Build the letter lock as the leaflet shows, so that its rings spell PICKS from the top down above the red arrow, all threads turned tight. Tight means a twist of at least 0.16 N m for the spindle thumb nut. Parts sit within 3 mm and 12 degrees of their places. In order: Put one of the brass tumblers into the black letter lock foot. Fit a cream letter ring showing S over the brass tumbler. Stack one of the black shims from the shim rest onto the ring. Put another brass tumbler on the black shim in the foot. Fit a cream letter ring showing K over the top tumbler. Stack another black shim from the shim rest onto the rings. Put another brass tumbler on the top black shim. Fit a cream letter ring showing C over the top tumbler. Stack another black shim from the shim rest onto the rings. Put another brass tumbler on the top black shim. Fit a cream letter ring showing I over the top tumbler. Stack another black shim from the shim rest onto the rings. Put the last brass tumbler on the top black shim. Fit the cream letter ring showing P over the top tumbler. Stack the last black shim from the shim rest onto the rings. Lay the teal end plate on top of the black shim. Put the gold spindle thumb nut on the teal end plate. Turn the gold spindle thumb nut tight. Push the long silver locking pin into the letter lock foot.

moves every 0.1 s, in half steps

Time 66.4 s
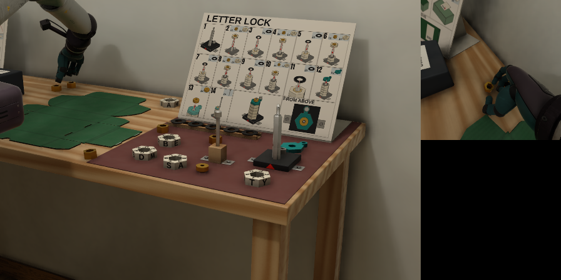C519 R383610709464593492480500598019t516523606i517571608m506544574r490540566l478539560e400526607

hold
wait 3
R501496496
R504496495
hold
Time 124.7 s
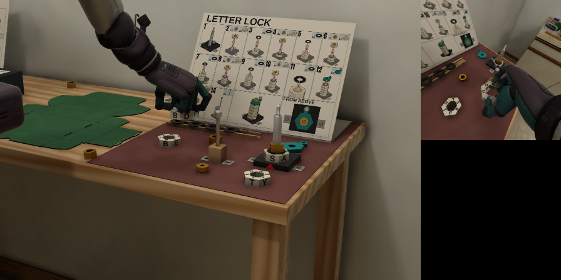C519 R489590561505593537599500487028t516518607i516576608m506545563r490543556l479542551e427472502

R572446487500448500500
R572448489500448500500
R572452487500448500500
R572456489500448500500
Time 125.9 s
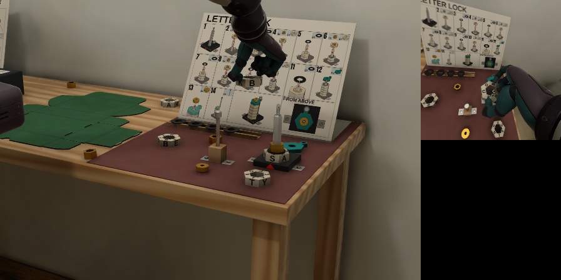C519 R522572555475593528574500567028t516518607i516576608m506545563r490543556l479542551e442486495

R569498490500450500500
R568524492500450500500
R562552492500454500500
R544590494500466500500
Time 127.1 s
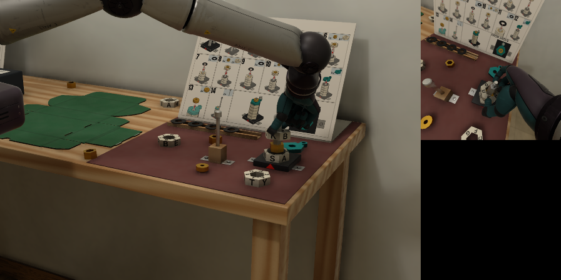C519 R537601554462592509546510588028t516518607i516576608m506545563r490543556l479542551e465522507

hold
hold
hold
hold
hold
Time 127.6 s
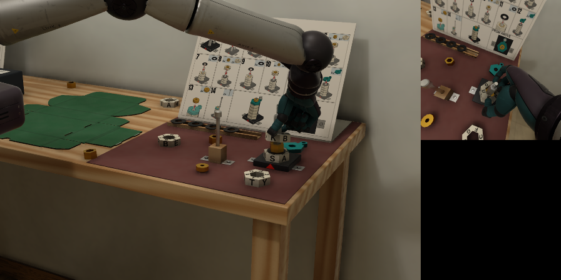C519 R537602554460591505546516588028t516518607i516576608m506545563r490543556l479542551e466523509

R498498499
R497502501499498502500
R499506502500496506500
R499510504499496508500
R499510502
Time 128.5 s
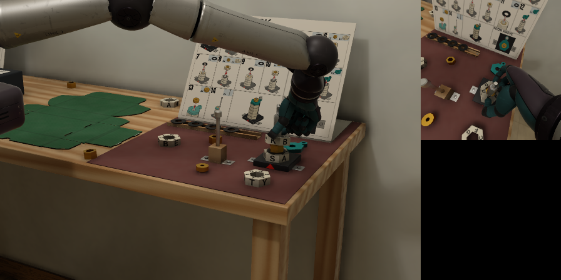C519 R537603554456590504543518588028t516518607i516576608m506545563r490543556l479542551e467528512

R494500494
R496498494503500499500
R496498494508500496500
R494500494513500494500
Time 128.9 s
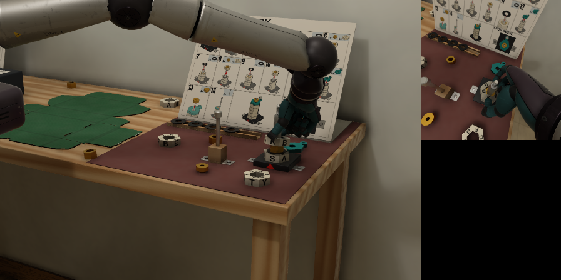C519 R537604554457590505544516589028t516518607i516576608m506545563r490543556l479542551e467527511

R494500492518500491500
R494502492518500491500
R496502494518500491500
R496504494513500494500
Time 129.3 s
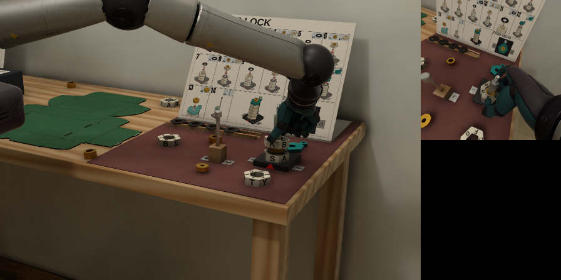C519 R536604553460591513544506590028t516518607i516576608m506545563r490543556l479542551e466527505

R497502497508500494500
hold
hold
hold
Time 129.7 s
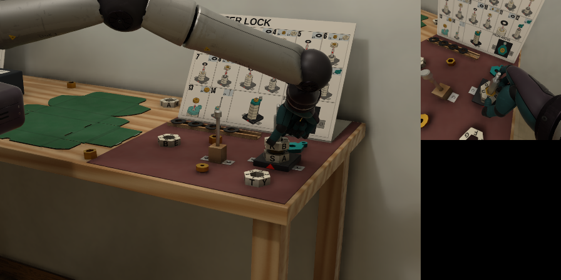C519 R536605553462591516544502590028t516518607i516576608m506545563r490543556l479542551e465527503

hold
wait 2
R496498499
hold
hold
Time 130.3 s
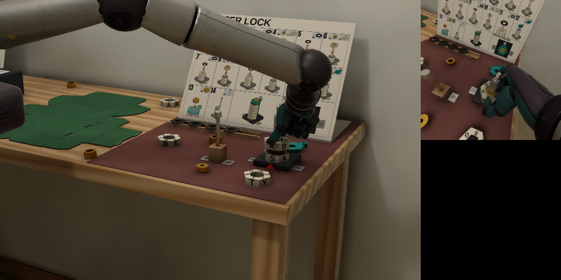C519 R536605553463591516544502590028t516518607i516576608m506545563r490543556l479542551e465527503

hold
R496500499
R497504497
R497510497
R499512497
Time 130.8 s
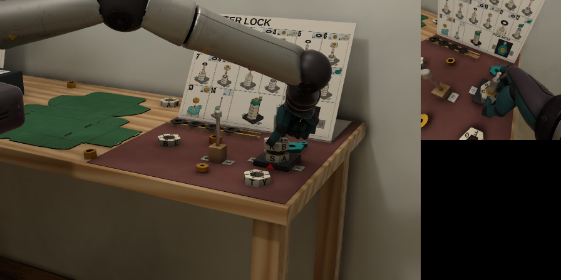C519 R536605553463591517544502590028t516518607i516576608m506545563r490543556l479542551e465527503

R497512497t500505499i501495499
Rt500501500i500499500
Rt500498500i500502500
Rt499495503i499504503
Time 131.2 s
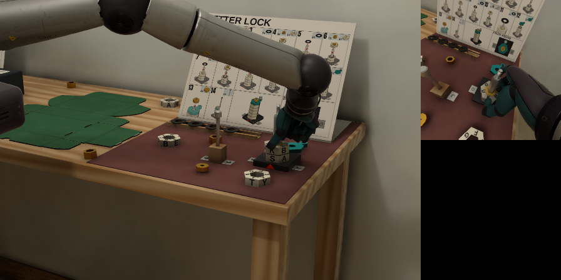C519 R536607553463591517544502590028t516518607i516577608m506545563r490543556l479542551e466528503

R498500499i499504504
Rt499496503
hold
Rm500499505r500500503l500499501
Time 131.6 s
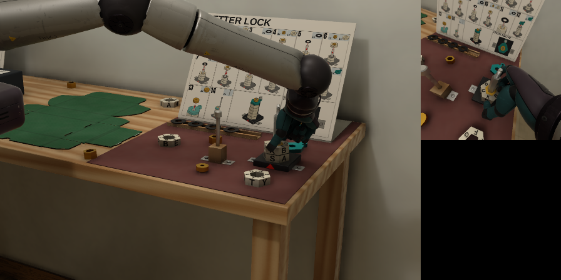C519 R536607553463591516544502590036t515512611i515581612m506545563r490543556l479542551e466529503

Rm500498507r500498506l500498505
Rt500500499i500500499m500498507r500499503l500499504
Rm500500506r500498505l501498504
Rm500501504r500498504l501498503
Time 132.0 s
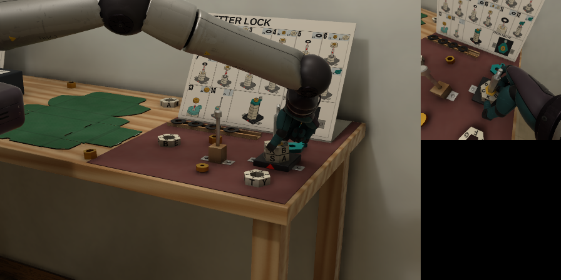C519 R536607553463591516544502590035t515513610i515581611m506543572r490541562l479539556e466529503

Rm500501503l501499503
R498490499r500500502l500500502
R498476499r500500502
R496452499l500500501
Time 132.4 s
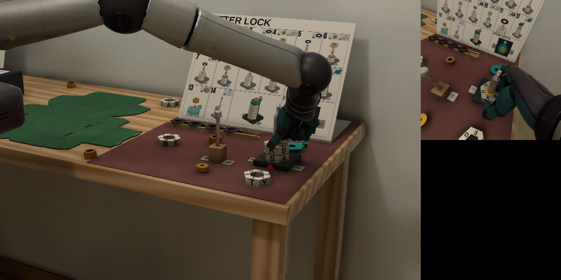C519 R536606553463591516544502590035t515513610i515581611m506544574r490540566l479539559e466528503

R496424499
R496396499t500502500i500498500
R496372501t500510499i501490498m500500498r500500498l500501499
R491370514500508500500t500503500i500497499m499500500r499500500l500501500
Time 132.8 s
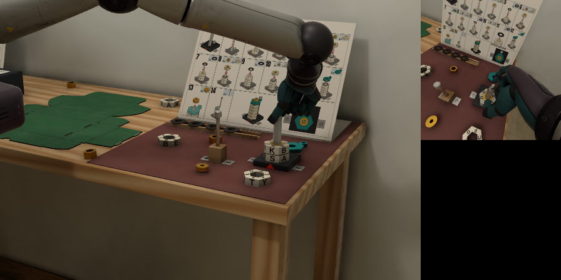C519 R536590553463591517544502590027t515518610i516575610m506544573r490540565l479539559e463520503

R480386538501522498500t501511498i502490497m500500498r500500498l500501499
R467418563499536497500t501498497i500502498m500500501r500500501l500500501
R457458580499544496500
R451492586498548495500
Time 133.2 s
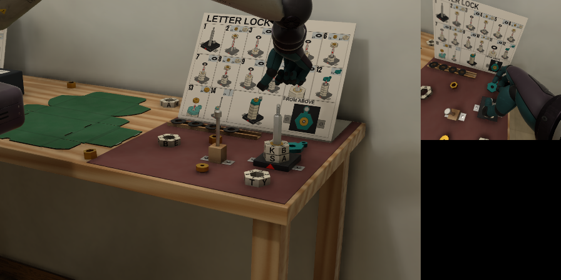C519 R532578563468592522560501580027t516518607i516576608m506544574r490540566l478539559e457503502

R449518590498550495500m500500501
R449534590498552495500i500501500
R449546590498552495500
R449554590496552494500
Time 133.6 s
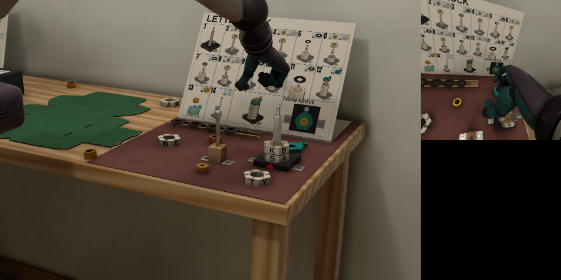C519 R525583578477593529579501561029t516517607i516577608m506544574r490540566l478539559e450492507

R451560591495552496500
R451566591495552496500
R451572591495552496500
R452576589495550496500
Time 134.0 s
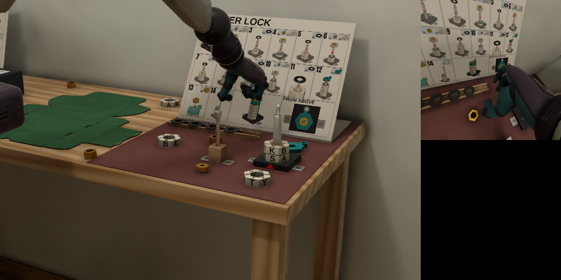C519 R518594592486594531593502536029t516517607i516577608m506544574r490540566l478539559e448487522

R456578582495546496500
R463574568495540496500
R472564550495530496500
R481546529497518497500
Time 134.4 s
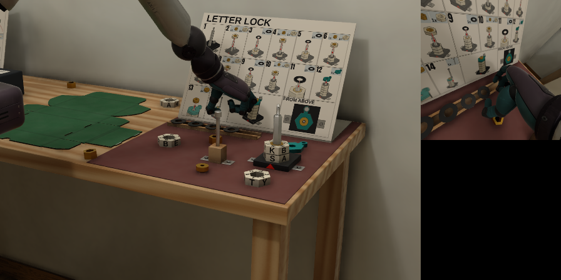C519 R513606603494595531599501516029t516517607i516577608m506544574r490540566l478539559e446488545

R490528516
R494514504
hold
hold
R498498499
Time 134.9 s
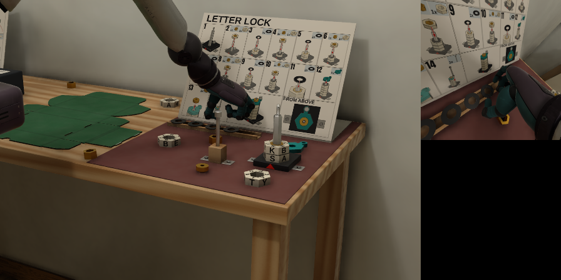C519 R513609604495595531599500514029t516517607i516577608m506544574r490540566l478539559e445490550

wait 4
R500498500
hold
hold
hold
R505514504500502500500
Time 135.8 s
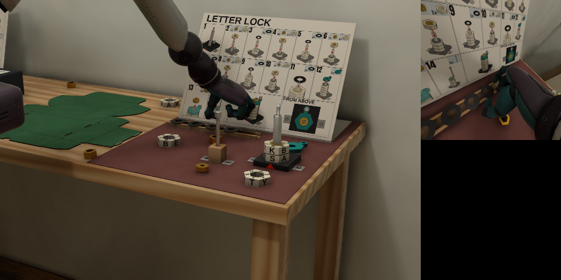C519 R513609605495595531599500514029t516517607i516577608m506544574r490540566l478539559e445490550

R512528508
R512538508
R507538505
R502530501
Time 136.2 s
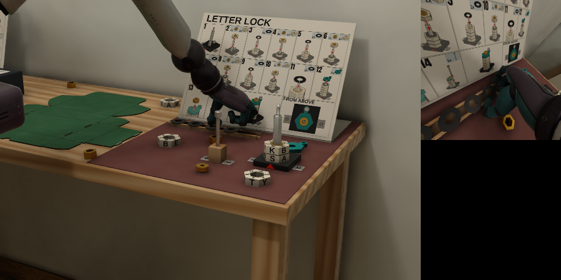C519 R515614606495595531599501513029t516517607i516577608m506544574r490540566l478539559e448494552

R501518498
R498510499
hold
hold
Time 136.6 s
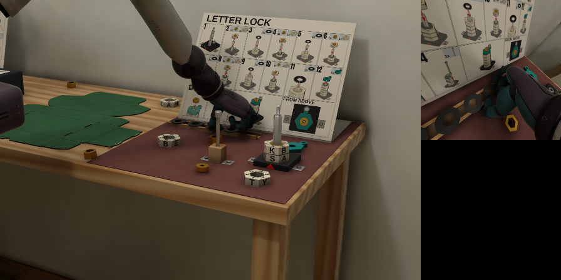C519 R515616606496595531599500513029t516517607i516577608m506544574r490540566l478539559e449496552

Rt501505500i501495500
hold
Ri500495500
Rt500503500i500495500
